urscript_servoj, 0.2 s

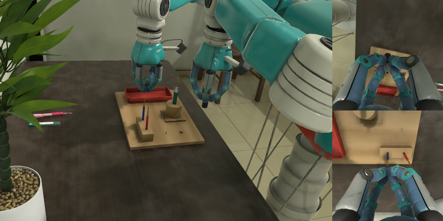R joints 105 20 -84 59 105 -87 2, 537 -8 142, -1 -1 -100, 55 84 -1, 1, tips 0 -7 123, 7 0 123, 0 8 123, -7 0 123. L joints 96 48 -66 110 -78 96 155, 403 111 192, 0 0 -100, 33 94 0, 7, tips 0 11 122, 11 0 122, 0 -10 123, -10 0 123. Torso joints 327. Base. Camera 570 714 516, -11 -85 -52, -99 7 10
servoj([1.8321, 0.3534, -1.4709, 1.0294, 1.8318, -1.5118, 0.0363]) # right
rq_move(253) # right
set_thumb([0.000, -0.007, 0.123]) # right
set_index([0.007, 0.000, 0.123]) # right
set_middle([0.000, 0.008, 0.123]) # right
set_ring([-0.007, 0.000, 0.123]) # right
servoj([1.6772, 0.8308, -1.1501, 1.9244, -1.3577, 1.6693, 2.6990]) # left
rq_move(240) # left
set_thumb([0.000, 0.011, 0.122]) # left
set_index([0.011, 0.000, 0.122]) # left
set_middle([0.000, -0.010, 0.123]) # left
set_ring([-0.010, 0.000, 0.123]) # left
set_torso([0.327])
set_base([0.000, 0.000, 0.0000])

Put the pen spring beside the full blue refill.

servoj([1.8259, 0.3536, -1.4723, 1.0322, 1.8276, -1.5068, 0.0373]) # right
rq_move(255) # right
set_thumb([0.000, -0.002, 0.120]) # right
set_index([0.001, 0.000, 0.119]) # right
set_middle([0.000, 0.000, 0.119]) # right
set_ring([0.000, 0.000, 0.119]) # right
rq_move(255) # left
set_thumb([0.000, -0.001, 0.115]) # left
set_index([-0.007, 0.001, 0.111]) # left
set_middle([-0.002, 0.008, 0.112]) # left
set_ring([0.008, 0.001, 0.112]) # left
set_base([0.000, 0.000, 0.0002])
